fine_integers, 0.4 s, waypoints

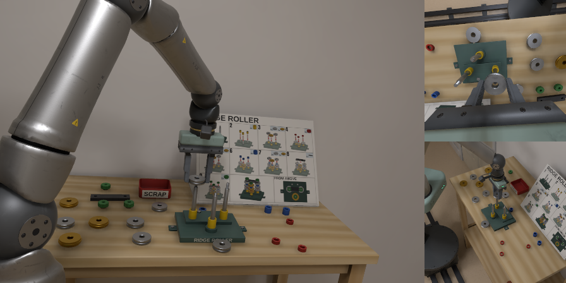R 533 31 982, 0 0 -100, -72 69 0, 44. Base. Camera -213 -494 1319, 81 53 -25, 57 -81 12
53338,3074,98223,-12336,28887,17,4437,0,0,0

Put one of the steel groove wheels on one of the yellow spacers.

53317,3040,94370,-12275,28855,83,3439,8,-3,0
